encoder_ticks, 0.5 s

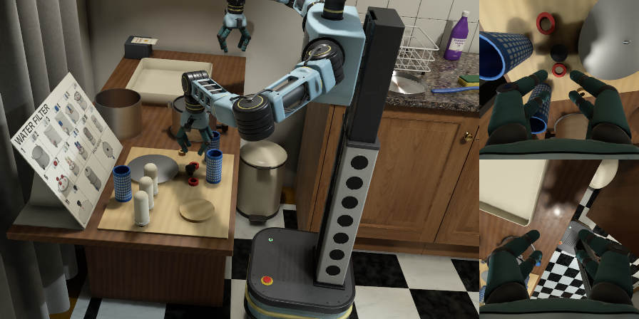R joints 87 78 -76 125 -83 100 19, 379 -296 1041, 0 1 -100, -87 -49 -1, 55, tips 18 -36 131, 19 36 131, -19 36 131, -19 -36 131. L joints 67 55 -82 112 -106 85 51, 427 208 884, 0 0 -100, 100 -9 0, 31, tips 18 23 131, 19 -24 131, -19 -23 131, -19 24 131. Torso joints 715. Base. Camera 193 1479 1681, 6 -84 -54, -99 -12 7
3043,2938,1189,3474,1100,3182,2259,55,18,-36,131,19,36,131,-19,36,131,-19,-36,131,2815,2679,1118,3326,846,3018,2633,31,18,23,131,19,-24,131,-19,-23,131,-19,24,131,715,0,0,2048

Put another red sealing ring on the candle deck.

3043,2939,1189,3475,1099,3181,2259,56,18,-35,131,19,36,131,-19,36,131,-19,-36,131,2752,2651,1079,3271,775,2941,2610,24,18,20,131,19,-21,131,-19,-20,131,-19,21,131,715,0,0,2048
